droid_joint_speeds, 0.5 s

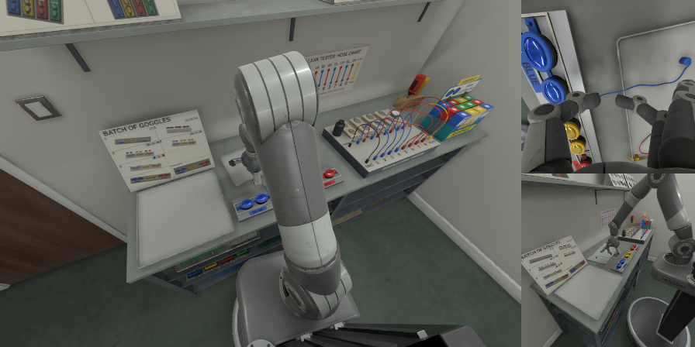R joints -22 25 -20 118 3 41 -18, 543 40 894, 7 0 -100, 100 2 7, 22, tips 0 -24 158, 30 119 162, 0 22 160, -30 125 157. Torso joints 729. Base. Camera 13 139 1592, 61 -15 -78, -24 -97 0

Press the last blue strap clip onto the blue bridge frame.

[-0.07, 0.48, -0.06, -0.80, -0.02, 0.44, 0.28, 0.85, 0.000, 0.000, 0.000, 0.000, 0.003, -0.003, 0.000, 0.000, 0.000, 0.000, 0.000, 0.000, 0.000, 0.000, 0.000, 0.000]
